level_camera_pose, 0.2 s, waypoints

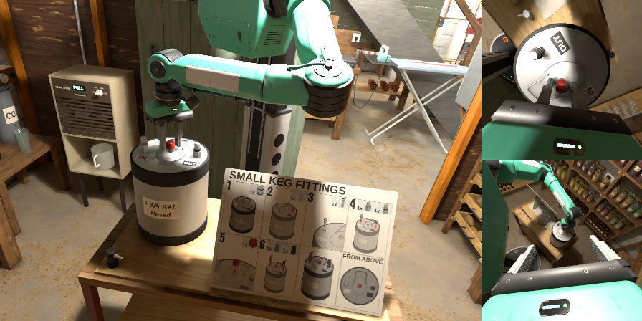R -225 -62 1100, 30 66 -69, -68 -37 -64, 110. L -160 398 768, 0 100 1, -77 1 -64, 34. Base. Camera 687, 4 49 87, 100 -8 0
R444484525530566431432463436110 L460600442500600501423501436034 B500500500

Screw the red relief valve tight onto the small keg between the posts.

L460600442500600501423501436000
